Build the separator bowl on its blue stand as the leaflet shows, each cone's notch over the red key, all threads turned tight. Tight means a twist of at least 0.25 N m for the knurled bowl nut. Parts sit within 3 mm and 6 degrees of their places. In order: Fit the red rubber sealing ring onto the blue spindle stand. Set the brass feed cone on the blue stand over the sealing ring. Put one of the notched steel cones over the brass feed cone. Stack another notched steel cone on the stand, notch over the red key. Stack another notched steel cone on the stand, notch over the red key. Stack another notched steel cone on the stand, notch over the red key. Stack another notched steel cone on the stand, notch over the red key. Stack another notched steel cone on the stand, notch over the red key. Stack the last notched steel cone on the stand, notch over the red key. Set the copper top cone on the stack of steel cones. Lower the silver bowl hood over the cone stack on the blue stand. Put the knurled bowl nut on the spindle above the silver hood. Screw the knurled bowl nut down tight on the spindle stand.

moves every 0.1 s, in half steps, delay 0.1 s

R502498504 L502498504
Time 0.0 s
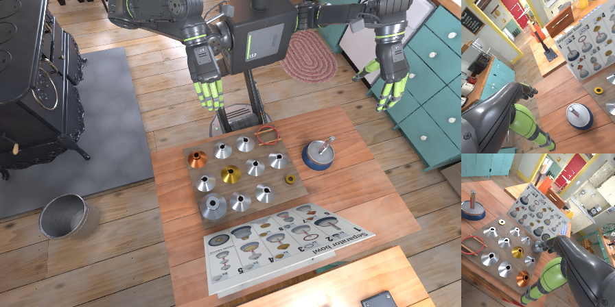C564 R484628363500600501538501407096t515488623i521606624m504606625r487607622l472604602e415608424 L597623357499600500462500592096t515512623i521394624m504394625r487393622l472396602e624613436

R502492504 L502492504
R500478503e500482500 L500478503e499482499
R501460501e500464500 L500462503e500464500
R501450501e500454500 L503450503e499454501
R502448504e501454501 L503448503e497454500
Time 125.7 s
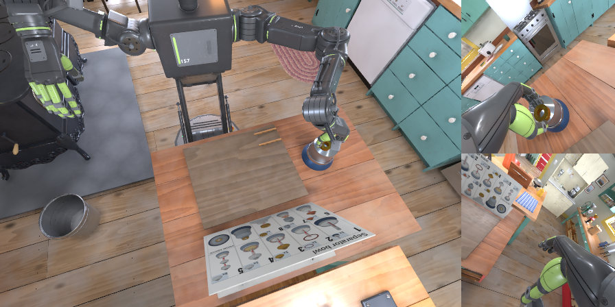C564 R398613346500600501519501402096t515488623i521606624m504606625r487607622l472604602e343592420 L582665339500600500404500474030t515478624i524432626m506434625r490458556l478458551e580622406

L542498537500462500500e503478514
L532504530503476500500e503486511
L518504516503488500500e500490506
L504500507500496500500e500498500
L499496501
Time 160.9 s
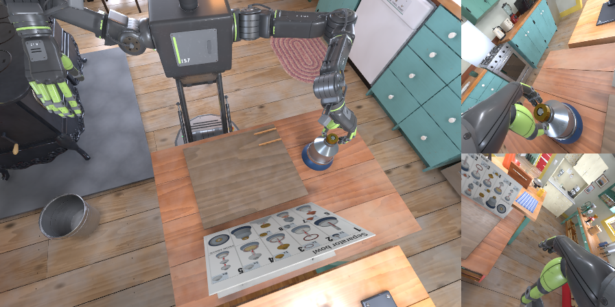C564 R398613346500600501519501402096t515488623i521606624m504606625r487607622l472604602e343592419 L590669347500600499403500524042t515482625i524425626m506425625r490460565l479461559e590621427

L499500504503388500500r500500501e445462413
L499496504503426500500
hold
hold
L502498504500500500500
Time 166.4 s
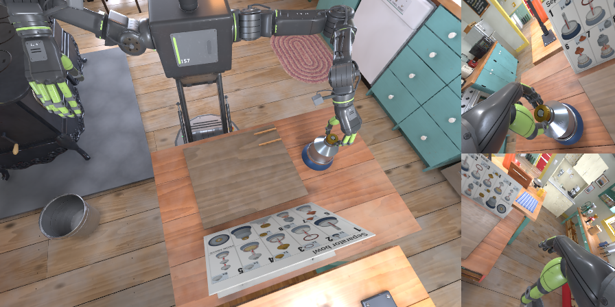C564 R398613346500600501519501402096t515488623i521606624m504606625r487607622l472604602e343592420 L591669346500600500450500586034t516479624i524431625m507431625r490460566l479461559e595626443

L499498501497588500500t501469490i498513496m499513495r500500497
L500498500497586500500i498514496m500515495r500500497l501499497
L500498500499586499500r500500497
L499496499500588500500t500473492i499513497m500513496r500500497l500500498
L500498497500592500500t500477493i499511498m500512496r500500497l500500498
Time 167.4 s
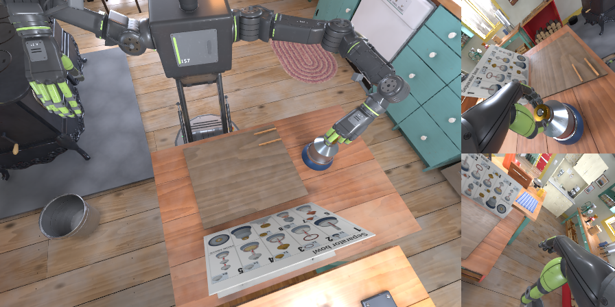C564 R399613346500600501519501402096t515488623i521606624m504606625r487607622l472604602e343592419 L590670346500600500584500554031t517477624i524431625m507431625r490460558l479459552e592629428

Lt497487497i499505499
L499498499500498500500t498492498i500503499m500504499r500499500
L499498499500494500500t500499500i500501500m501501500r501500500
L499498499500476500500t500502500i500498500m501498500r501501500l500501501
L499498501501442499500t500503500i500496500m500496500
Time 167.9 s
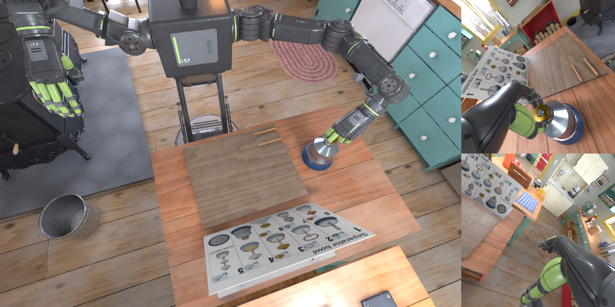C564 R398613346500600501519501402096t515488623i521606624m504606625r487607622l472604602e343592420 L590669346500600500584500555032t516478624i524431625m507431625r490459557l478459551e592629428

L497498503500418500500t500504500i500494500m500494500r500501502
L496498504499408501500t499503500l500500503
L496498504499410501500t499501500r499500505l500501503e508496556
L496498504499412501500r499500504
L496496502499412501500r500501503l501502503
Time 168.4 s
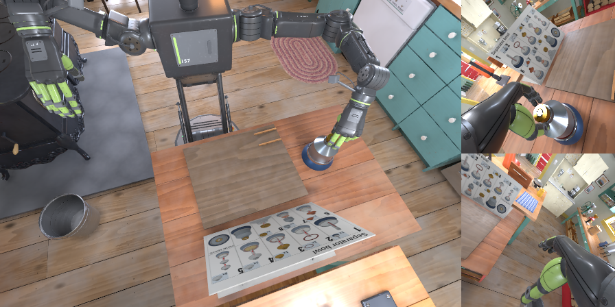C564 R399613346500600501519501402096t515488623i521606624m504606625r487607622l472604602e343592419 L590670346501600500528499596043t516483625i524425625m507425625r491460560l478460554e595629444

L499498501501412501500r500500502l501501503
L499498501501412501500r500500502
L500500500500410500500m499500500r500500502l500500502
L500498500500408500500r500500502e491476451
L501498501500434500500
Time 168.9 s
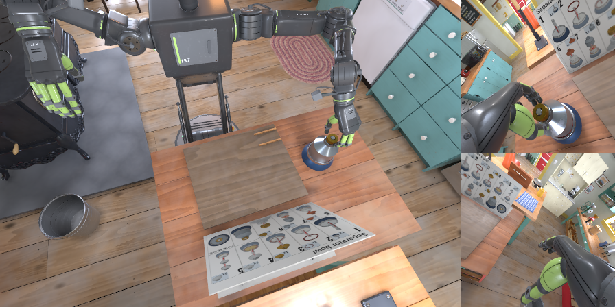C564 R398613346500600501519501402096t515488623i521606624m504606625r487607622l472604602e343592419 L590669347500600500449500586043t516482624i524425625m507424625r490461564l479461558e595628443

Lr500499501l500499501
hold
L500498503503500500500
hold
Lt499496500i500503500m500504500
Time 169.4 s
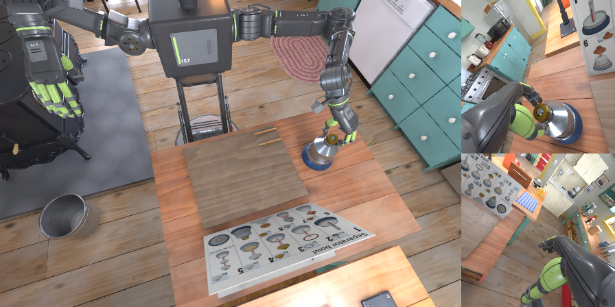C564 R398613346500600501519501402096t515488623i521606624m504606625r487607622l472604602e343592419 L590669347500600500426500567043t516482624i524425625m506424625r490460566l478461560e594625438

L500498500500504500500t499495500i500505500m500505500
L504496498500508500500t500495500i500505500m500505500
L504496501500510500500t500495500i500505500m500504500
L501498501500514500500t501493499m500503499
L499498501500538500500t501481495i499508498m500508497r500500497l501500498
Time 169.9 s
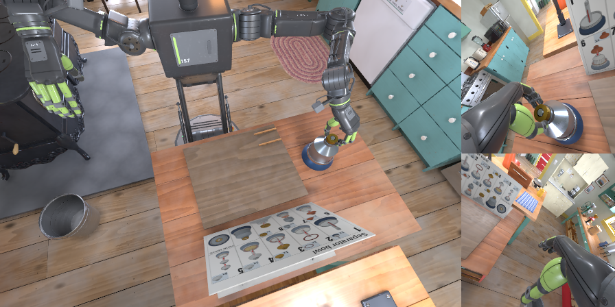C564 R398613346500600501519501402096t515488623i521606624m504606625r487607622l472604602e343592419 L591669346500600500429500571034t515478625i524430625m506430625r490460566l478461560e594625439

L499498501500568500500t502472491i498512496m500512495
L499498501497584500500t501477493i498510497m500510496r500500497l501500497
L499498501497586500500t500479494i499511497m500510497r500500497
L497496500497578500500l500500498
L497496500499568499500t500482495i499510498r500500497l500500498
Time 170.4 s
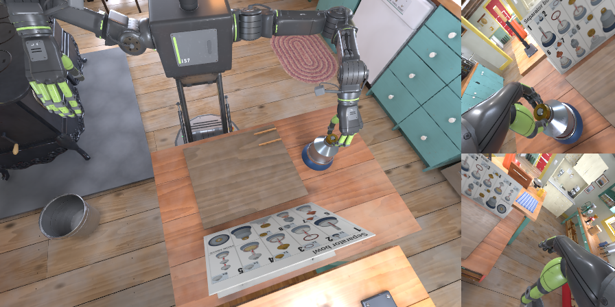C564 R399613346500600501519501402096t515488623i521606624m504606625r487607622l472604602e343592419 L591669347500600501482499598030t516475624i524430625m506431625r490460562l479461557e595629446

L496496499499562499500t499488497i499507499m500507498l500500498
L496496499500560500500r500500497l500499498
L494496500500540500500t497486497l500499498
L496498502499518499500t496485496m501506498r500499498l500499498
hold
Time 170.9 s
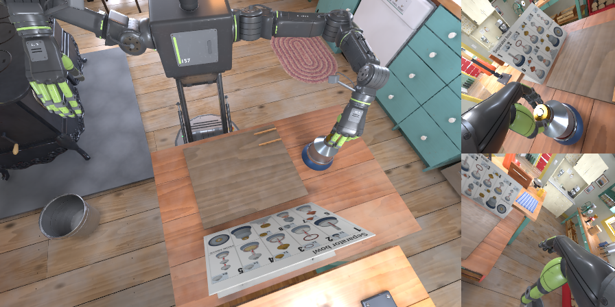C564 R399613346500600501519501402096t515488623i521606624m504606625r487607622l472604602e343592419 L590669346500600500534500594030t518477624i524432625m505432625r491460558l479460553e595629443

Lt495485497r499499499l500499498
L500498500500500500500t495488498i499505499m500505499l500499499
L499498501500496500500t498495499i500502499m500502499r500499500
L499498501500490500500t500501500i500499500m500499500r501500501l500501501
L500498500501466501500t500503500i500497500m500497500l500501501
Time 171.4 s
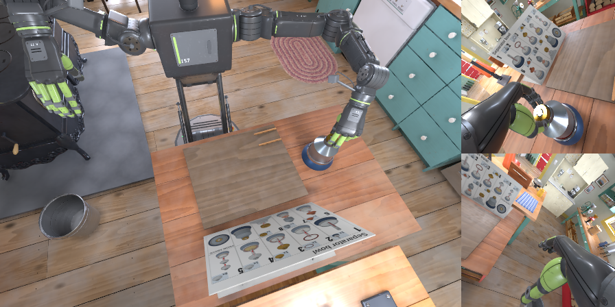C564 R398613346500600501519501402096t515488623i521606624m504606625r487607622l472604602e343592419 L590669346500600500534500594032t518477625i524431625m506431625r490458557l478458551e595630443

L500498500501438501500t500504500i500495500m500496500r500501500e501492520
L499498501500424500500t500504500m500496500
L497498503500424500500t500502500i500496500m500497500r500501501l501500501
L499498501500448500500t498500500i500498500m500498500r500501504l500500502
L499498499499478499500l501501505
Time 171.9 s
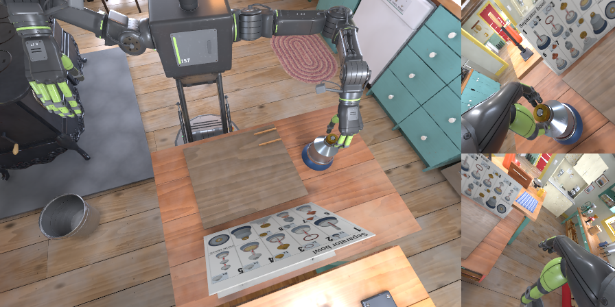C564 R398613346500600501519501402096t515488623i521606624m504606625r487607622l472604602e343592419 L590669346500600500477500597042t518482625i524425625m506426625r491460558l478459553e595629446

Lt498500500r500501503
Lr499499504l500500503
Lt499495500i500503500m501503500r499499505l500501503
L500498503t499494499i500506500m501506500
L501498501t500490498i499504499m500504499r500500501l501500500
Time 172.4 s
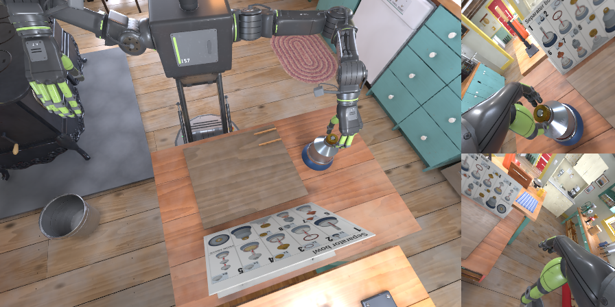C564 R398613346500600501519501402096t515488623i521606624m504606625r487607622l472604602e343592419 L591669346501600500473500596038t516480625i524426625m506427625r490460565l479461559e595628446

Lt501481495i499507498m499507497r500500497l501500498
Lt501475493i499509498m499509497l501500497
L501496499500502500500t501473492i499510498m500510497r500500497
L501496499500504500500r500500497l501500497
L501496499500514500500t501473491i499512497m500512496r500500497
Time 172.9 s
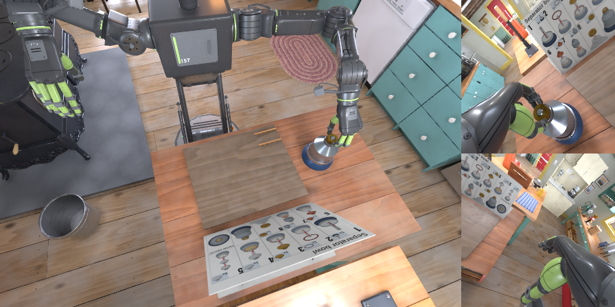C564 R398613346500600501519501402096t515488623i521606624m504606625r487607622l472604602e343592419 L591670347500600500473500596030t516476624i523431625m506430624r490460563l479461556e595628446

L501496499500526500500r500500497l500500498
L501496499499536501500r500499497l500500498
L499496499497540500500
L499496499499542499500t496473491m500510497r500499498l500499498
L499496499499542499500
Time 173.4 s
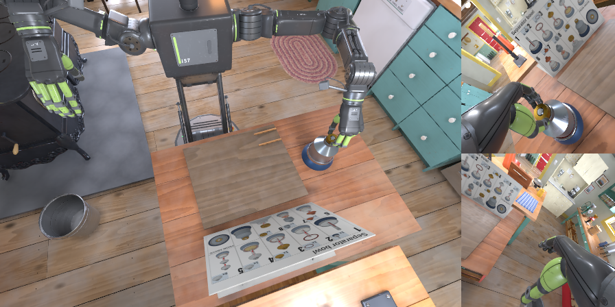C564 R399613346500600501519501402096t515488623i521606624m504606625r487607622l472604602e343592419 L591670347500600500501500600029t521475624i523430625m506432624r490459558l479461553e595629446

L499496499500542500500t493473491r500499498l500499499
L499496499500542500500
L497496500500542500500t491473491i499513497m501508497r499499499l500499499
L494496500500542500500
L494496500500542500500e495490476
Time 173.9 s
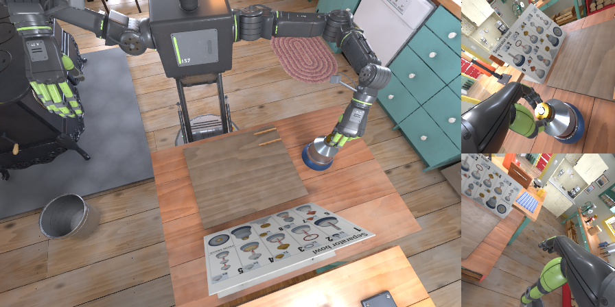C564 R399613346500600501519501402096t515488623i521606624m504606625r487607622l472604602e343592419 L592670346500600500538500593029t519475624i523429625m506434624r490458556l478459551e595629443

L493496502500540500500
L493496502500530500500
L493496502500514500500t494474491i499516496r500499499l500499500
hold
Lt500476492m500506498
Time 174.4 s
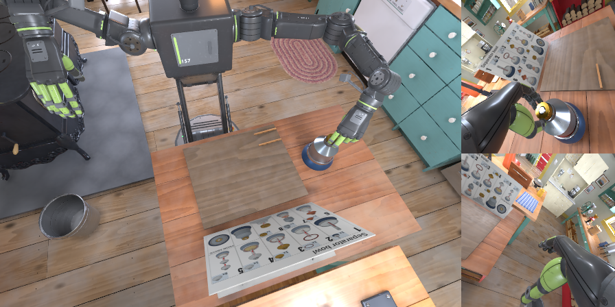C564 R399613346500600501519501402096t515488623i521606624m504606625r487607622l472604602e343592419 L592670346500600499558500581027t513474624i524429625m506435624r490458556l478458551e594628437

Lt500479493i499514496m500505498
L490496505501498501500t500491498i499506499m500502499
L490496505501492501500t500501500i500499500m500499500
L490496505501466499500t500502500i500497500m500497500
L490498505503434500500t501504500i500495500m500495500
